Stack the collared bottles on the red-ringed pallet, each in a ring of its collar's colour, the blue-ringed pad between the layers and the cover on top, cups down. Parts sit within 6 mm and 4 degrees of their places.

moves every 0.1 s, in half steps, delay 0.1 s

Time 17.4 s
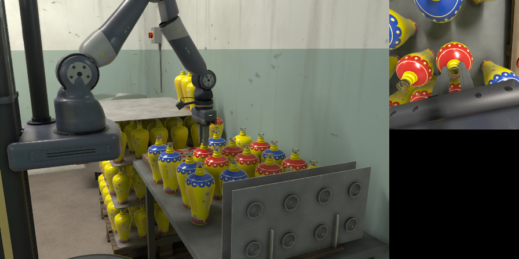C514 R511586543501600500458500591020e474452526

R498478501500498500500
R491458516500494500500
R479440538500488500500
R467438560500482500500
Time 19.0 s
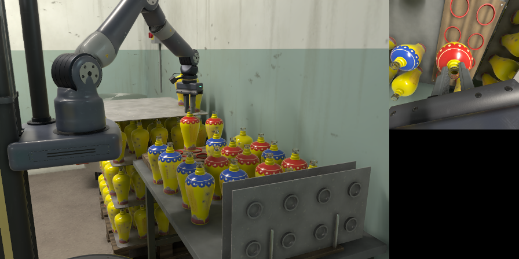C514 R499569614501600500419501558020e458461558

R522508595502494501500
R521512574502496501500
R515514545502496499500
R506510522
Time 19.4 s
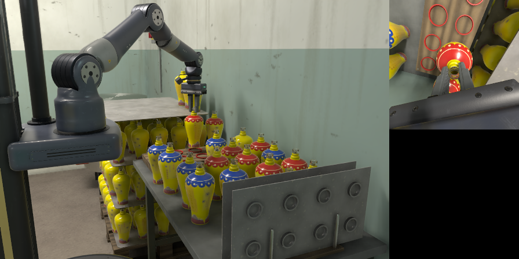C514 R503572630500600500416501555020e460476567

R502502507
hold
hold
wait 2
R501506498
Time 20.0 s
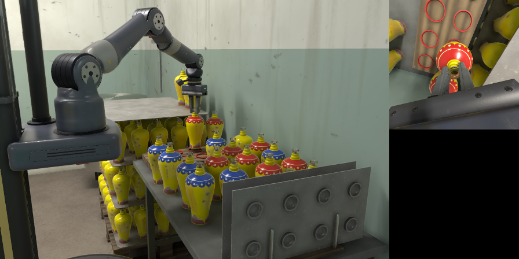C514 R503573631501600500416500555020e461477568

R503514497
R501518496
R499514498
R499508498
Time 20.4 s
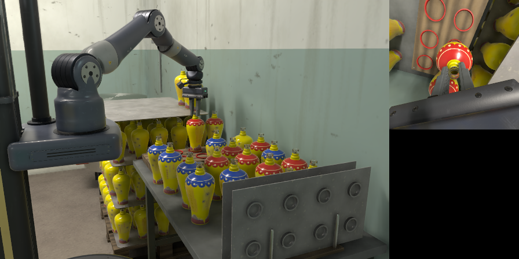C514 R504577631501600500416500555020e461479568

hold
hold
R499502498500500500528
hold
hold
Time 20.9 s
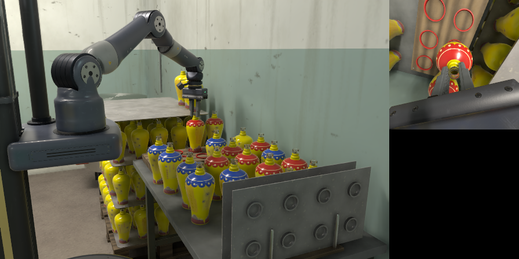C514 R504578631501600500416500555028e461479569

hold
hold
hold
R501490498
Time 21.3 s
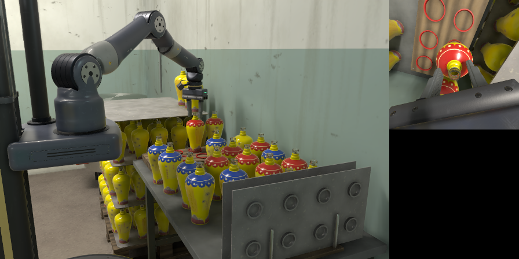C514 R504578631501600500416500555048e461479569

R501476496
R504456485500502500500
R512438464500506500500
R524438440500512500500
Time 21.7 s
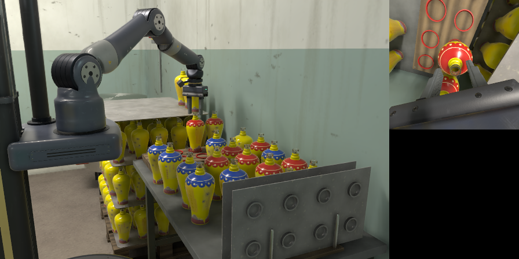C514 R505571629501600500417500556048e461473565

R535456416500516500500
R539478403500516500500
R540494397500518500500
R540506399500520500500
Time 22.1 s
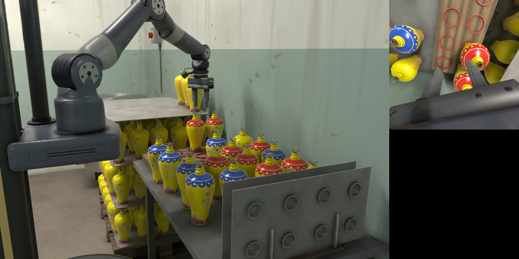C514 R512563611501600501424500565048e464462553

R542510397498520499500
R542512399498520499500
R540512399500522500500
R540512397500522500500
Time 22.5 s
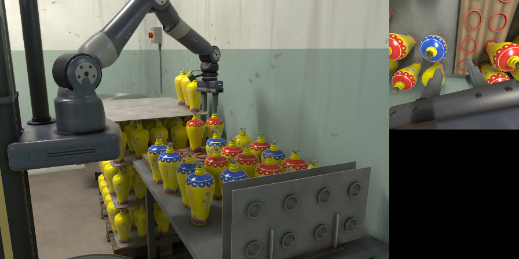C514 R521566589501600500435500576048e469457543

R542512397500522500500
R542516399500524500500
R542516399500524500500
R538518405498522499500
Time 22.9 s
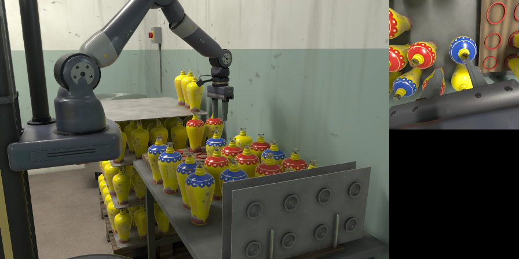C514 R530570567500600501449500586048e475456533

R537524410498520499500
R530528427500516500500
R518526455501510498500
R505518481499506498500
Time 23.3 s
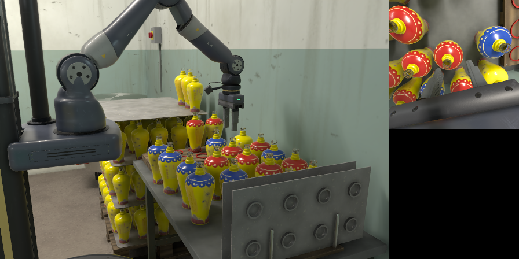C514 R537575549500600501461500592048e480458526

hold
R499500498500500500500
hold
hold
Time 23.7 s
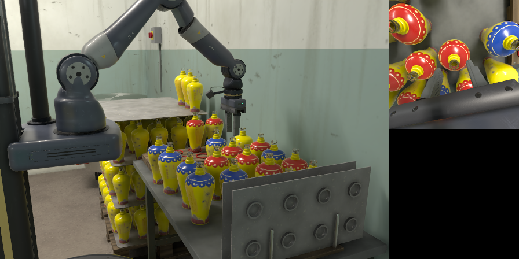C514 R538577548501600500463500593048e481459526

R501518498
R501538498
R501542498
R500528500
